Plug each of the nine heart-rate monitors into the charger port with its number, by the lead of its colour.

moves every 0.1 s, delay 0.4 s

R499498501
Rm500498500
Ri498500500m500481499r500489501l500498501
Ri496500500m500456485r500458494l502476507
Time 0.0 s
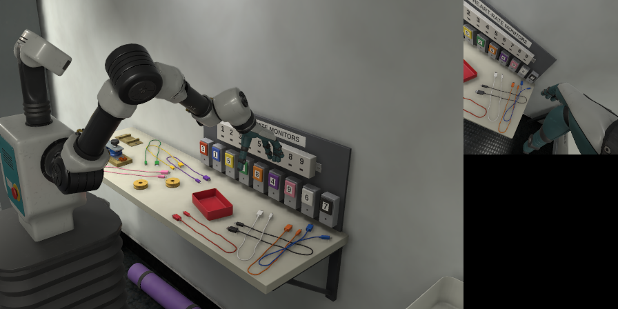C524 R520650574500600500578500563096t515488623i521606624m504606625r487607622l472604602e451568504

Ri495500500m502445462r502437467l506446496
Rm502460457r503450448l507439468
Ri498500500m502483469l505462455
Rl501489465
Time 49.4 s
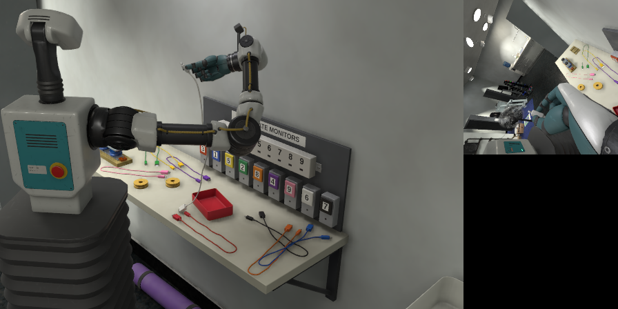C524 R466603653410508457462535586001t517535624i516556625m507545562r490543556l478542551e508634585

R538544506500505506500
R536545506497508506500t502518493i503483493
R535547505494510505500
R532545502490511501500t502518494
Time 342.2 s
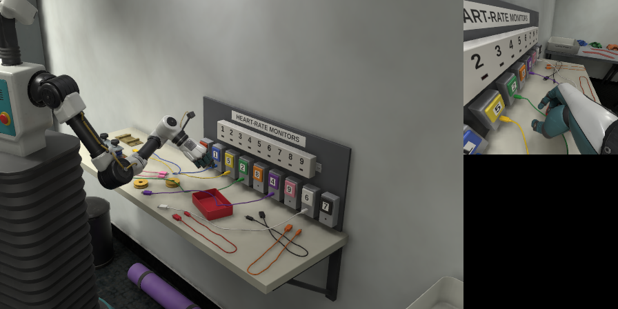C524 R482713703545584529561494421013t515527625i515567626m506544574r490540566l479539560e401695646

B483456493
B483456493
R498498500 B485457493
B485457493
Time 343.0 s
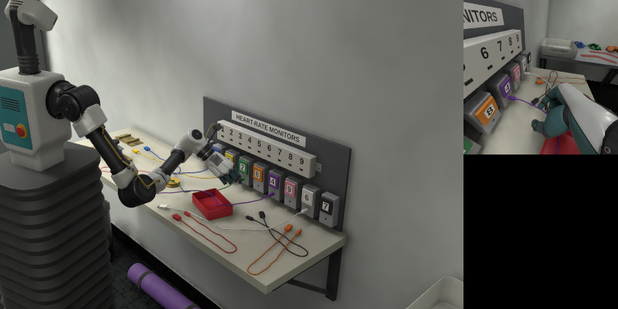C524 R509713668546584527558495419013t515527625i515567626m506544574r490540566l479539560e425695615

B489473496
B491476496
B493481497
B495485498
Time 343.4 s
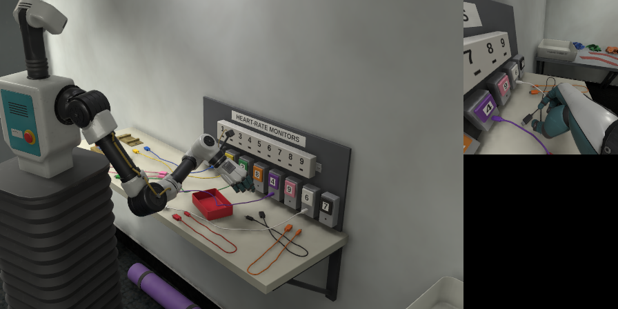C524 R520713653547584527557495418013t515527625i515567626m506544574r490540566l479539560e435695601

B496490499
B498495499
hold
hold
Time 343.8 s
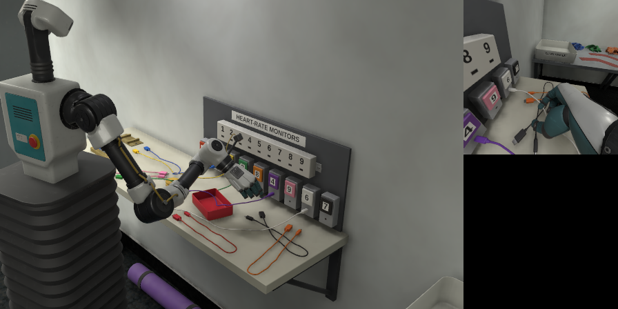C524 R526713644547584526556495417013t515527625i515567626m506544574r490540566l479539560e442695592

hold
hold
hold
hold
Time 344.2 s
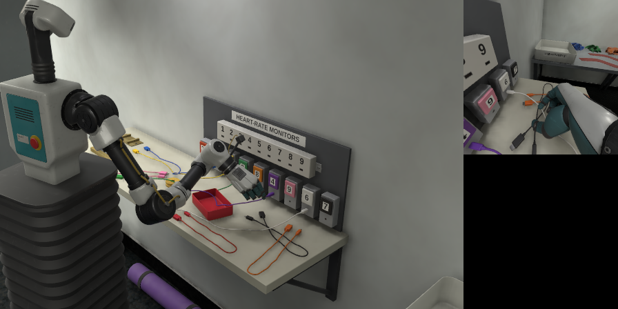C524 R527713642547584526556494417013t515527625i515567626m506544574r490540566l479539560e443695589

hold
hold
R500498500
R507498494496496500500
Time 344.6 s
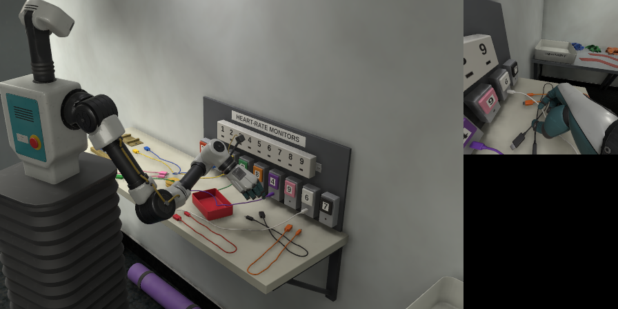C524 R528713642547584526556495417013t515527625i515567626m506544574r490540566l479539560e443695589

R516499486493493499500
R523498479489489499500
R525497477488487500500
R526496477486485501500
R526496477486485501500
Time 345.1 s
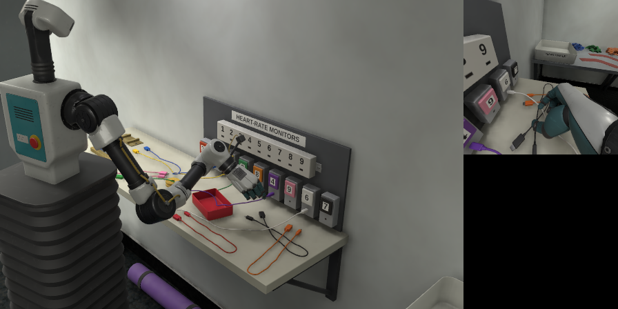C524 R528713641546585525557493418013t515527625i515567626m506544574r490540566l479539560e444695588

R527497476487485502500
R529498476488485504500
R534500473489484506500
R538502472492484507500
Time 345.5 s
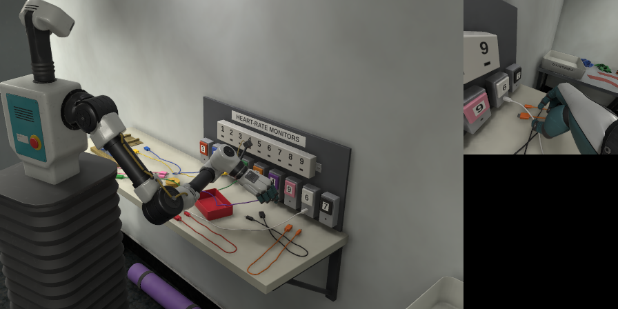C524 R537713633543588520568483429013t515527625i515567626m506544574r490540566l479539560e452686576

R542507472500487507500
R542511474509492506500
R536513479515498504500
R528514486518502502500
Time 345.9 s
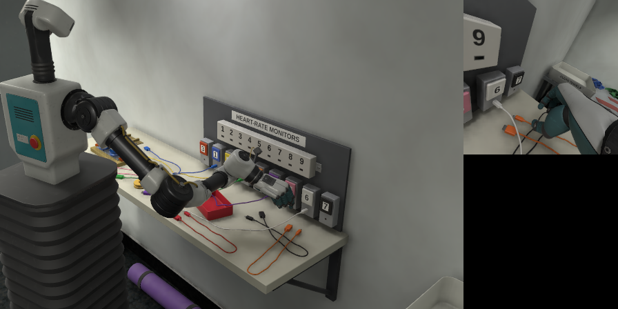C524 R550714622534593512584475452013t515527625i515567626m506544574r490540566l479539560e460671566

R521516493519506501500
R516516498518508500500
R510514501514508500500
R506511502510506500500
